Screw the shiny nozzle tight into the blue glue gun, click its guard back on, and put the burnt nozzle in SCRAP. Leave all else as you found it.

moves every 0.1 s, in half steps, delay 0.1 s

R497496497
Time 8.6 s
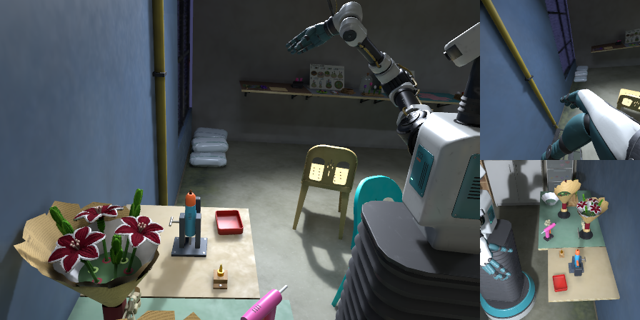C523 R548521576424564492492502600096t515488623i521606624m504606625r487607622l472604602e646546555

B500504506
B500513521
B499523538
B498530550
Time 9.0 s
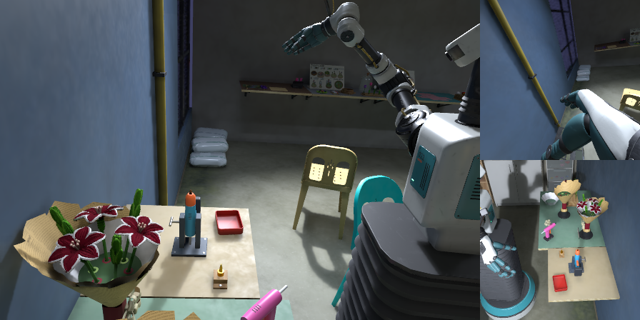C523 R540522567424564487486503599096t515488623i521606624m504606625r487607622l472604602e639546551

B498533553
B499529547
B499520533
hold
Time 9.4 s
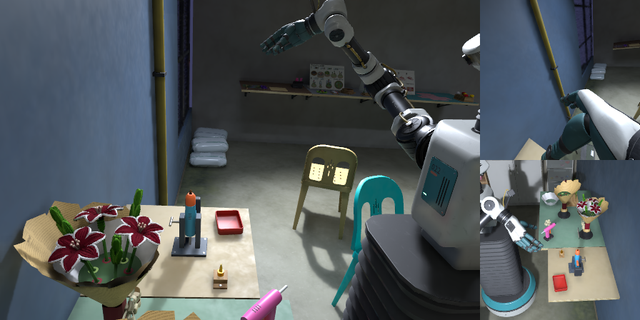C523 R521521537427565478473501596096t515488623i521606624m504606625r487607622l472604602e622546539

hold
hold
hold
R500492483
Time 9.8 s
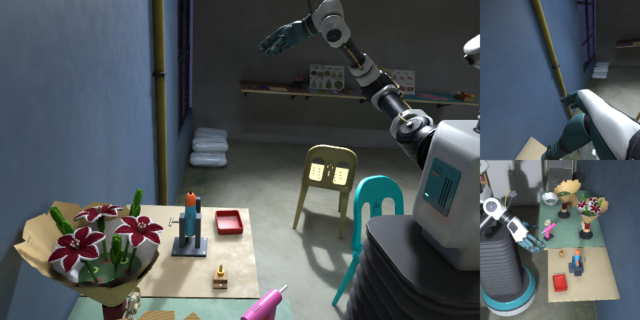C523 R521522541427564477473503596096t515488623i521606624m504606625r487607622l472604602e622547539

hold
hold
hold
hold
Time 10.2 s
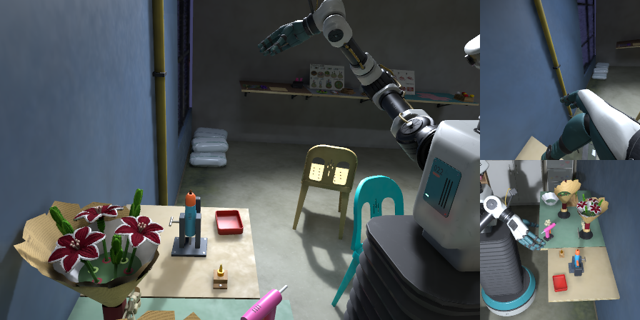C523 R521521539427564478473502596096t515488623i521606624m504606625r487607622l472604602e622546539

hold
hold
hold
Rr500498500
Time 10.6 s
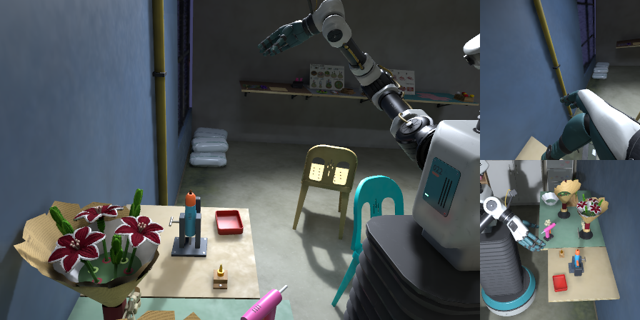C523 R521521539427564477472502596096t515488623i521606624m504606625r487607622l472604602e622546539

Ri501500500m501500500r500475500l501490505
Ri502500500m502500500r501445484l504460505
Ri502500500r502441459l507438483
Rr502462446l506448457
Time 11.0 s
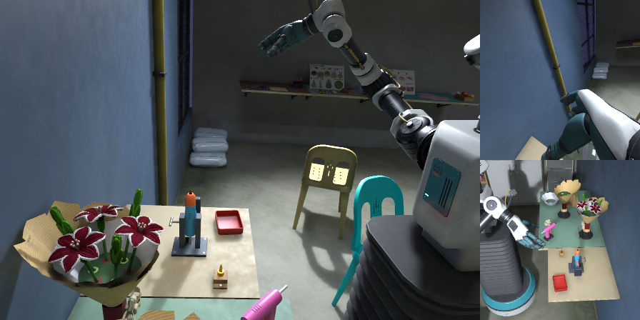C523 R521521539427564478472502596096t515488623i523605624m506606625r488552605l476562606e622546539

Rr501487462l503476456
Rr501499484l500498473
Rl500500493
R494500493500498500500t500501500i500497501r500500499l500501496
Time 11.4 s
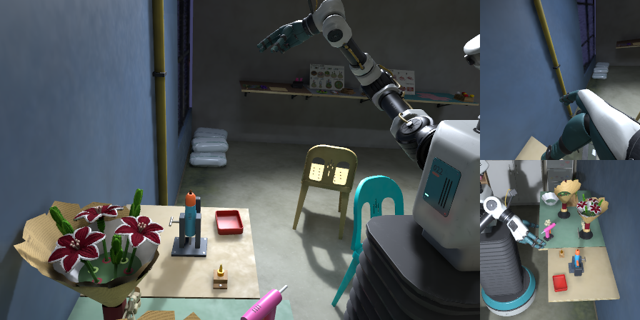C523 R521521539427564478472502596096t515488623i523606624m506606625r490540567l478539561e622546539

R479514477499490497500t500510503i500492503m500495501r500500498l501500497
R458534460500482496500t500504501i500496501m500495500r500500499l501501498
R432562449500474496500t500503501m500499500
R411584443496468500500t500515503i500496501m500495501r500500499l500500499
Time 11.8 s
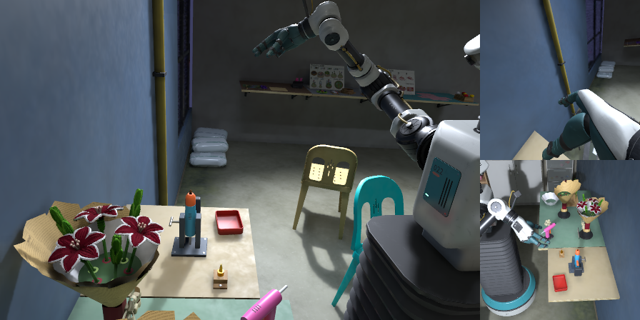C523 R515528533431566470463503593092t515493624i523597627m506602626r490540566l479539559e619548539

R394600441493468506500t500502500i501502499m500497500r500500501l500500501
R394602441492472510500t500500499i501503498e432594497
R414588446494478510500t500495498m500497499r500500501l500500501e453580494
R436572451495484513500t500499499i500504498e471554493
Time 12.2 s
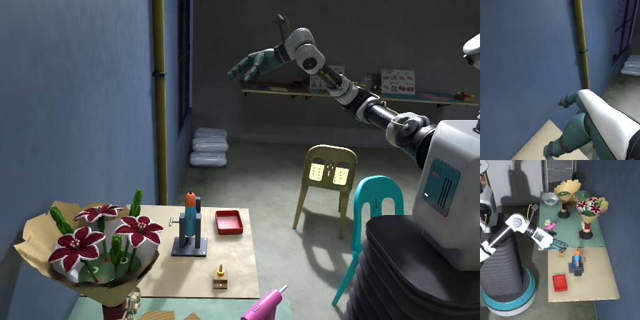C523 R495548522435561453445505583085t515497625i523595627m506598626r490540567l479539560e606565539

R450562459495490513500i500504498e471566491
R452572457495492513500t500502500i500504498m501497500e472586484
R447590449493490517500t500514501i500502499m500493500r500500498l500500499e465610473
R446610436493490519500t501531500i500493501m500485499r500500497l501500497
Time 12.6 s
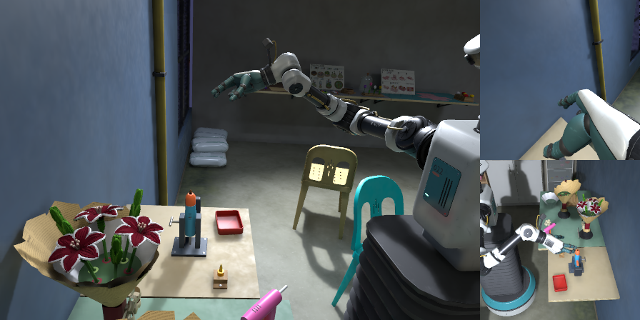C523 R486563513434553447439503579078t515501625i523594628m506594625r490540566l479539560e600581536

R457622425494494519500t500501499i501498498m500498500r500501500l501500500
R470628417497498518500t500506499i500503499m500494500r500501500l501500500
R485620414502504512500t499486499i501501497m500504501r500500502l500500501
R495610416505510504500i500499498m500502500
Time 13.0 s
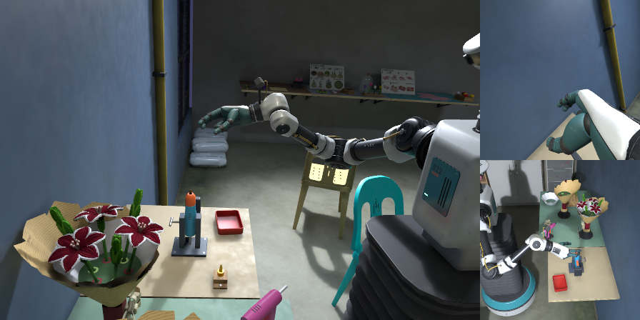C523 R479587499429544444437497578062t515512625i523592627m506586625r490541565l479539559e594614519

R498598419509514495500t500494500i500496499m500501500
R495588425511516483500t501504500i500506500m500497500r500500499
R495576427515518474500t500503500i500497500r499500500
R492568428516516465500t501512500i500493500m500494500r500500499
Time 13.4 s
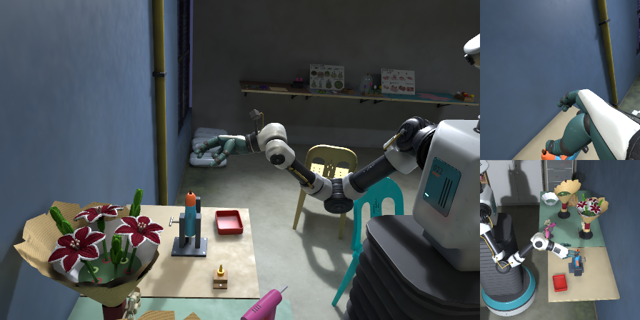C523 R477606485429554455445497584066t515508625i524592626m506586626r490540566l479539559e587635486

R491558432517514462500t502530495i499481499m500485497r500500497l500500498
R491542447515510467500t500500499i500497500m500498500r500500501l500500501
R496528462511506477500t499491500i500501499r500500501l500500501
R499514480505504487500
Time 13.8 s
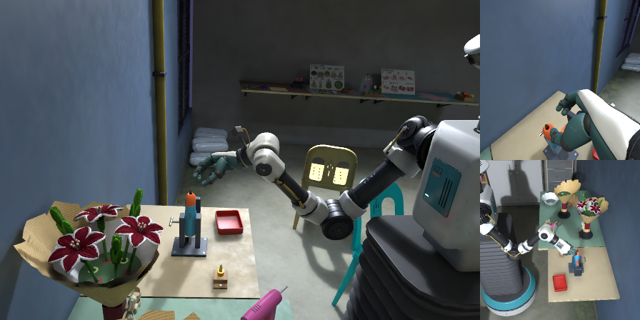C523 R476617474440572466451499587049t515517624i523582626m506581625r490540566l479539559e578635461

hold
hold
hold
hold
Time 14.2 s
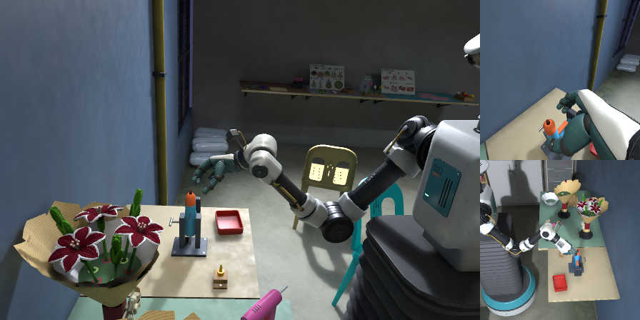C523 R476618473441574467452500588057t515511624i523583625m506583626r490540566l479539560e577635460

hold
hold
R503492497
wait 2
R503496497
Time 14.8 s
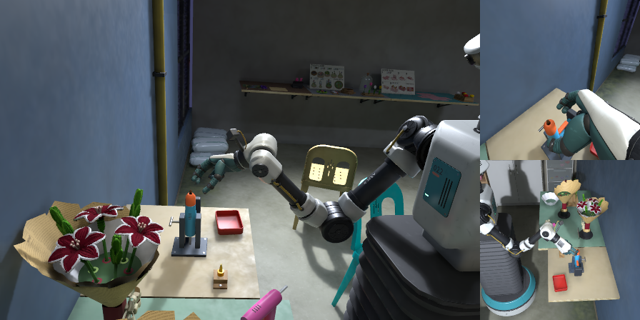C523 R476617473441574467452500588057t515511624i523583625m506583626r490540566l479539560e577635459

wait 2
R499502497t500501500i500499501m500499500
R495508496
R490516494t501513499i500494500m500494499r500500499l500500499
R488520493t500505500i500496500m500495500r500501500l501500500
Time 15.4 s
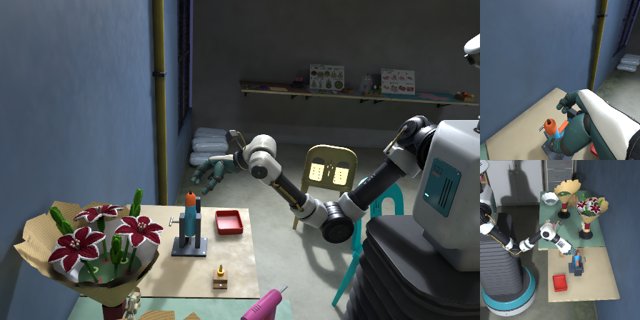C523 R475619473441574467452500588052t515514624i523581626m506581625r490540566l479539560e577635459

R486524492t500503500i500495500m500496500r500500501
R484526492t501513498i500492499m500493499r500500499l500500499
R484526492t500502500i500496500m500497500r499500500l500500501
R486522492t501513498i500493499m500493499r500500498l500500499
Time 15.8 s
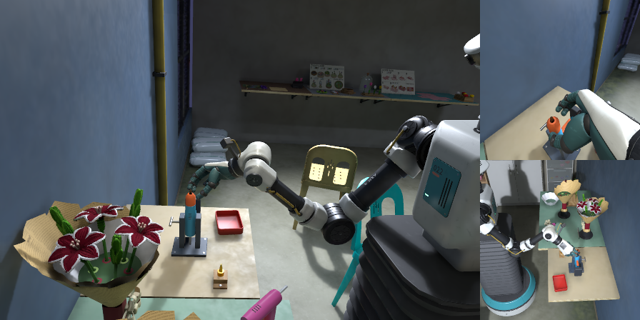C523 R471625472441574467452500588033t516525623i523573625m506573625r490540565l479539559e578635458

R490516494t499495501i501500500m500500501r500500501l500500501
R495510496i500501500
R499504497t499493501r500500501
hold
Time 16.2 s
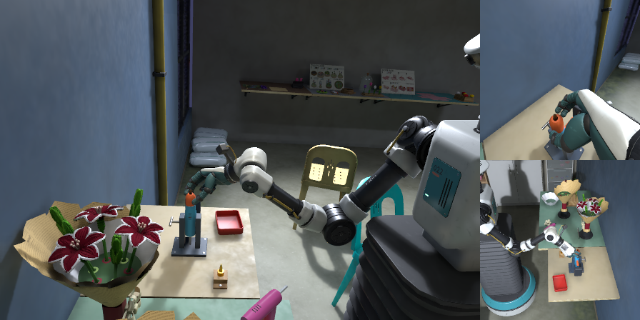C523 R469628471441574467452500588037t515521624i523573625m506573626r490540566l478539560e578635457

Rt500499500
Rt500506500i500496500m500494500
hold
R501496498i500496500m500494499
Rt500504500i500496500m500494499
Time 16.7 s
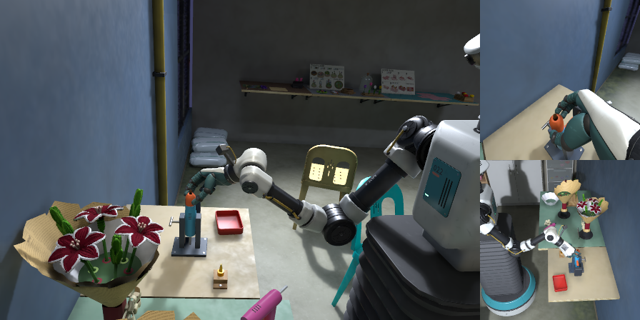C523 R469628471441574467452500588028t515525624i523570625m506568625r490540566l478539560e578635457

Rt500501500i500496500m500495500
Rt500499500i500496500m500501500
Ri500496500m500501500
Rt501513497i500496499m500493498r500500499l500500499
Rt504536486i498484494m499481492r500500497l501500497
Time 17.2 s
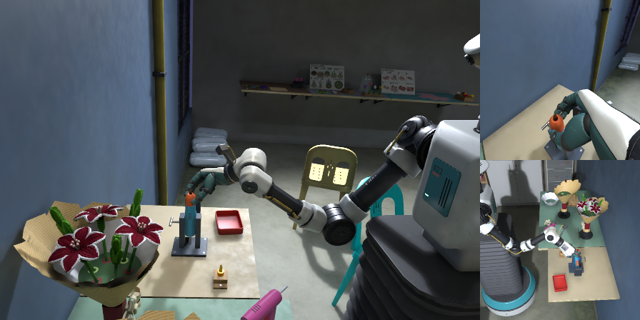C523 R469628471441574467452500588025t515525624i524566626m506566625r490540566l478539560e578635457

Rt507550473i497475489m499474487
Rt508550472i496475489m499474486r500500497l501501497
Rt509550471i495474489m500473486r500500497l501500497
R501496498502500501500t509551468i496472487m501472484r500500497l501500498
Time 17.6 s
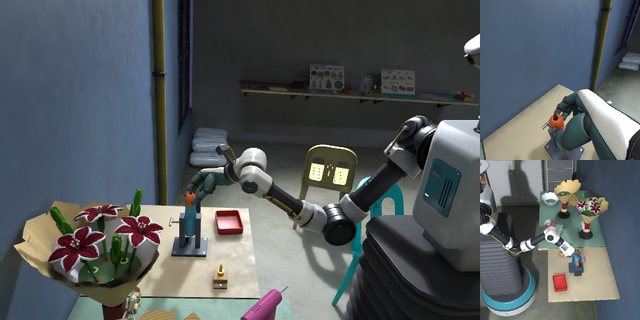C523 R469628471441574467452500587021t513528624i518566625m504564625r490540562l479540556e578635457

Rt511554465i501469486m500471484r500500497l500500498
R503500497r500500497l500500498
Rl500500498
hold
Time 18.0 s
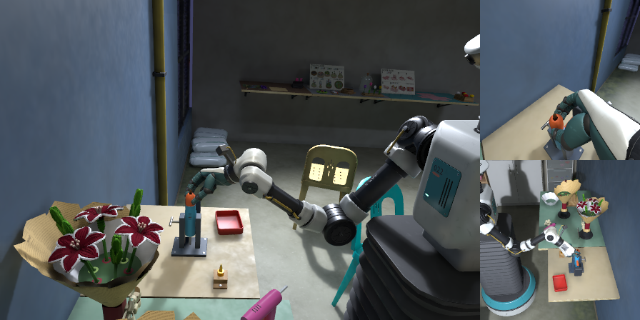C523 R470628471441574468452500588021t515529624i524565625m507565625r490540559l479539553e578635457

Ri495471486m497470483r500501498l500501498
R500492496
R500488496
R500482496r499501499l500501499
R500476496
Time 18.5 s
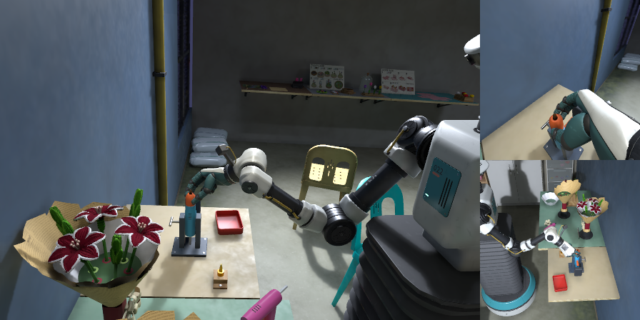C523 R470628471442575468452500588021t514529624i525565625m507565625r490541557l479540551e578635457

R500470496
R500466496m498470482r500502499l500501500
R501472496
R499488497
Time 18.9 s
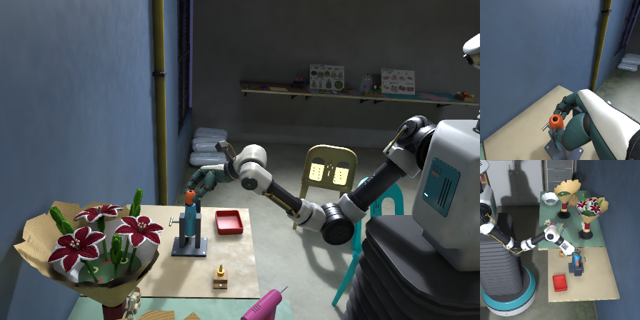C523 R470624471441574468452500588019t509530623i525563625m506565625r490542556l478542551e576634456

hold
Rt518551466
hold
Rt518550468i494474487m499472483
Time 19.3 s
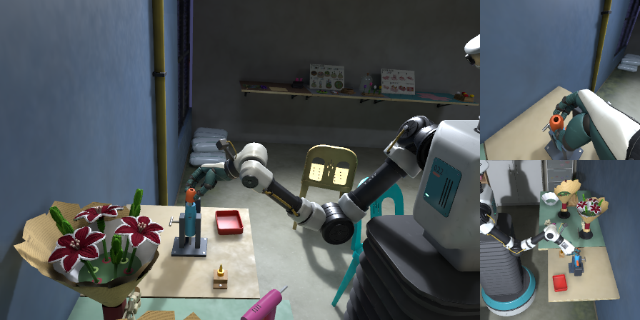C523 R470624471442574468452500588018t508530623i526563625m505564625r490543556l478542551e576634457

Rt517545475i495477490m499475486
R499492497t516539481i495481492m499478489r500501499l500500499
R497478497t516533486i494484494m498482491
R497460497t514525491i494487495m499486493
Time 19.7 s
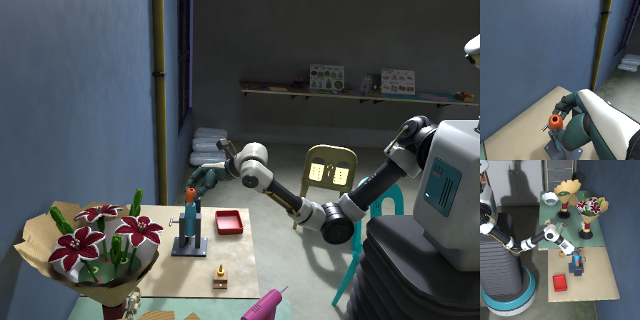C523 R470624471442575468452500588019t512530623i526565625m503564625r490543555l478542550e576634457

R498436495t509518495i497489497m504491497
R502422494t502515496i498489497m503494498
R516428491500496500500t497514496i499490497m502497499
R533456492499492497500t495513497m500498499r500500501l501500501
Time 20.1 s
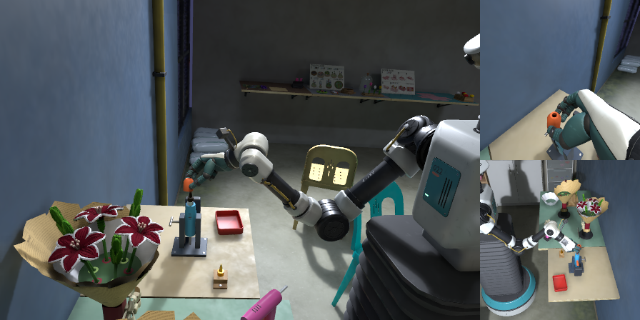C523 R469612471441574468452500588020t523528624i523568626m506560624r490544555l478542550e570629456

R558510489500484496500t495512497m500498499
R577562485500480494500
R585596482501478492500t499512497
R583602481500478494500t500511497
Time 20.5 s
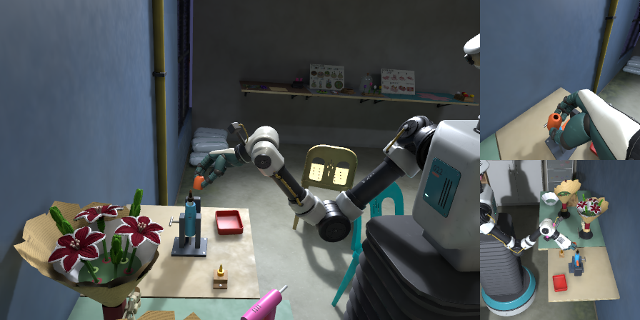C523 R481617468447576462443502582022t517528624i523567625m506562625r490544556l478542551e582637459

R580606482498478493500i499491498
R578608482498480493500
R574610482501480492500t500511497m500497499
R569608484500482494500
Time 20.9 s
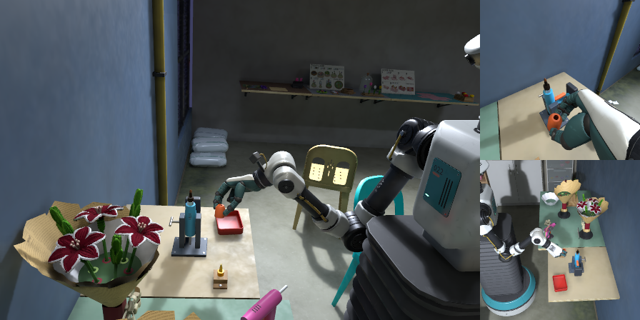C523 R497639465457578455432505573022t517527624i523567625m506562625r490544556l478542551e604646463

R553602486500486496500t500511497i499492498
R535594488499490497500m500498499
R515584489
R503568493
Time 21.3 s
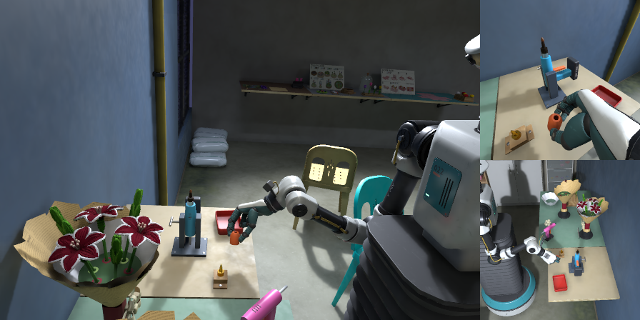C523 R506659462464579451426507567022t516527624i523566625m506562625r490544556l478542551e619648464

R498548495
R499528497
R501512498
hold
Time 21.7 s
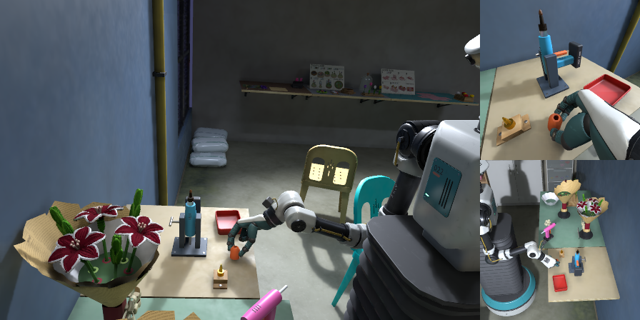C523 R506668461464579451426507566022t515528624i523566625m506562625r490544556l478542551e621648463

Rt500511498
hold
hold
hold
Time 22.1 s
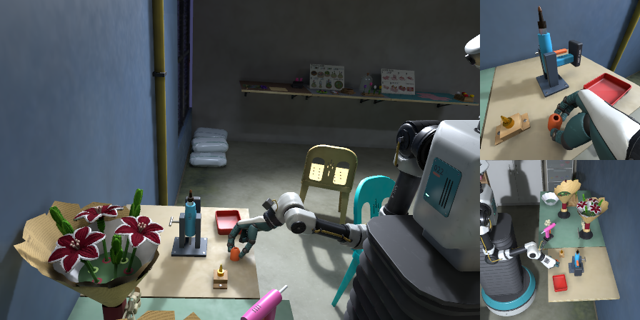C523 R506668462464579451426507566022t514528625i523566625m506563625r490544556l478542551e621648463

hold
R498498499
hold
hold
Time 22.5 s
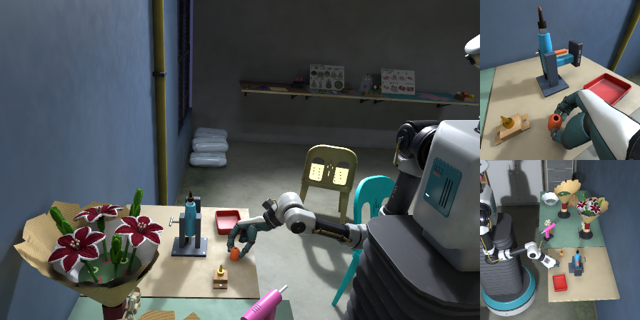C523 R506669462464579451426507566022t514528625i523566625m506563625r490544556l478542551e621648463

hold
Rt501508498i499494499m500498500
Rt500503500i500498500m500499500
Rt500499500i500501500m500501500
Rt500497500i500503500m500503500
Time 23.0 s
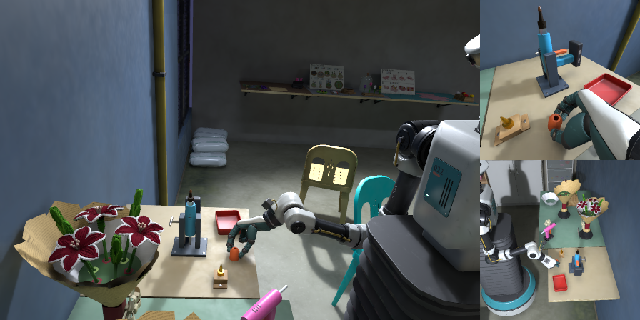C523 R506668462464579451426507566023t514527625i524567626m506563625r490544556l478542551e620648463

Rt500495500i500505500m500506500
hold
Ri500501500m500504500r500498503l500498503
Rr500499503l500499503
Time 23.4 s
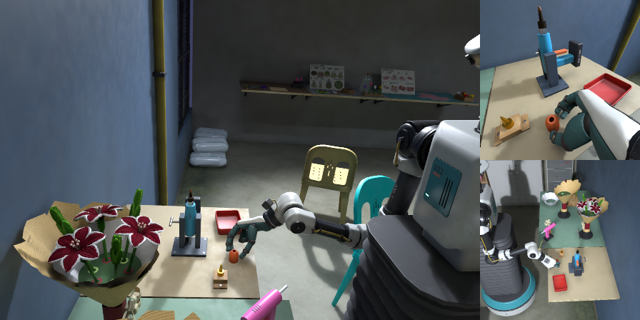C523 R506668462464579451426507566033t514522625i524572626m506569625r490543557l478542551e620648463

Rt501500499m500502500r500498506l501498506
Rr500499503l500499504
R501496498t501499500i500501500m500502501l500500503
R503492499t500499500m500502500r500500502l500500502
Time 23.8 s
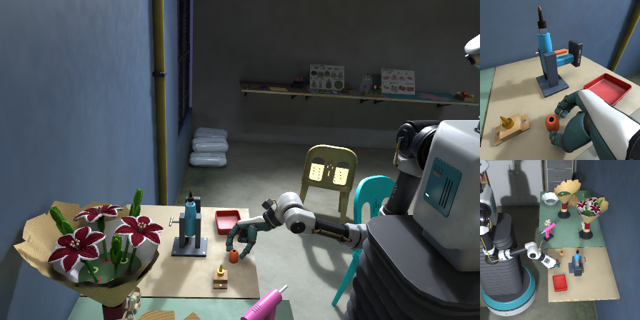C523 R506668462464579451426507566034t515522624i524571626m506571625r490541561l478540557e621648463

R504486501t500497500i500503499m500504500
R508474507
R510462513t500496500i500504500m500504500r500500502l501500501
R513450516
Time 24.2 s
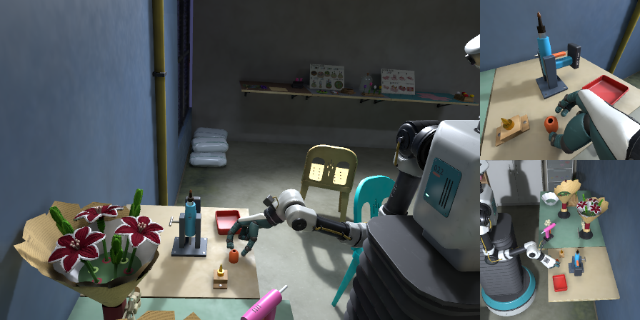C523 R507664463464579451426507567040t515519624i524574625m506575625r490541564l478540558e621648466

R514444514t500497500i500503500m500502500
R511452511r500499501l500499501
R506466507i500501500
R503482503r500499501
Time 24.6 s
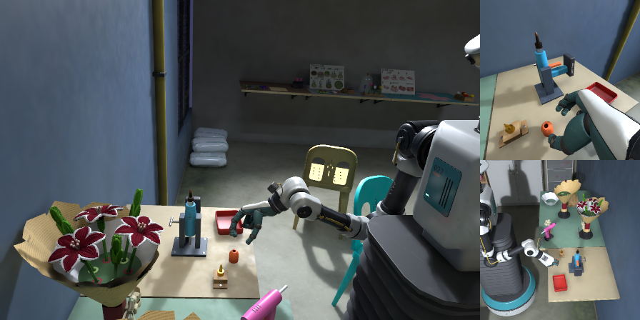C523 R509656466464579451426507567045t515516624i524577625m506577625r490540565l479539560e620647471

R502490501
hold
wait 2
Ri500502500
Rt500493501i498509501m500491497
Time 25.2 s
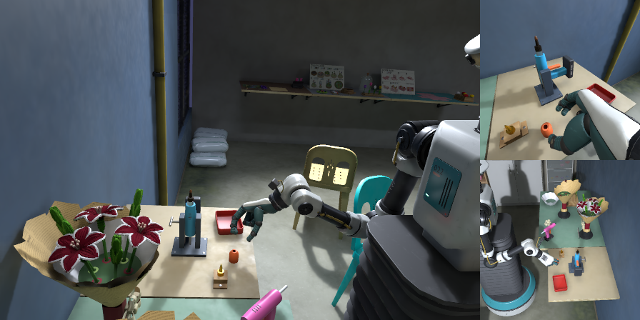C523 R509655466464579451426507566046t515516624i524578625m506577625r490540566l479539560e620647472

Rt500483501i495519501m499475480
Rt501476500i494523499m500468460
Rt501479498i494518497m500479460
Rm501493472
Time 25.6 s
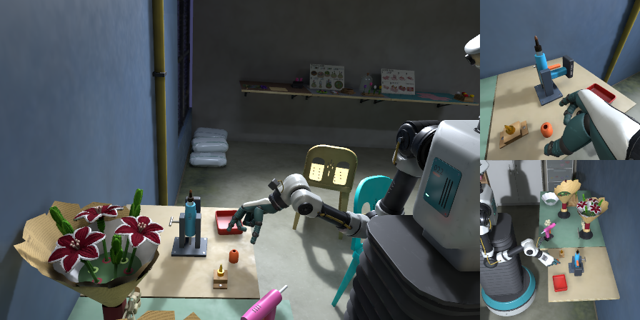C523 R509655466464579451426507566065t515493624i518602625m505545588r490540566l479539560e620647472

hold
Rm501499494
Ri499501500
hold
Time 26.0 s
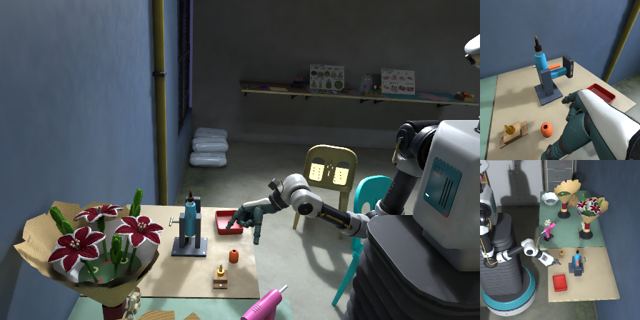C523 R509655466464579451426507566071t516488623i515606624m506543575r490540566l479539560e620647472

hold
R501480503t500501500i500494502
R502462507t500505501i500489503m500500498r500500499l500501499
R494452510499504502500t499503501i500494501m499500500r499500500l500501500
R482458508499506502500t499506502i500497501
